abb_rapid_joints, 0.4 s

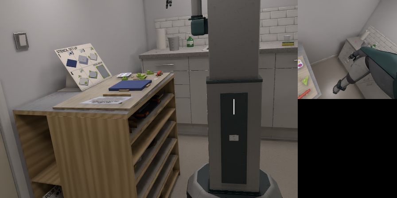R joints -41 14 101 30 25, 468 394 1325, -16 20 -97, 93 36 -8, 71, tips 15 -12 123, 15 105 124, 6 43 74. Torso joints 842. Base. Camera -1492 101 1227, 93 24 -28, 22 -97 -9
MoveAbsJ [-41.1,13.5,101.3,30.2,24.9], vmax, fine, tool0;
g_MoveTo 70.8;
Set_thumb [14.6,-11.5,123.2];
Set_index [15.0,105.3,123.8];
Set_middle [6.0,43.2,74.3];
Set_torso [841.6];
Set_base [0.0,0.0,0.0];

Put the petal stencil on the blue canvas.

MoveAbsJ [-41.2,13.5,101.3,30.2,25.0], vmax, fine, tool0;
Set_thumb [14.6,-11.7,123.4];
Set_index [15.0,104.5,123.9];
Set_middle [6.1,43.2,73.7];
Set_base [0.0,0.0,10.4];
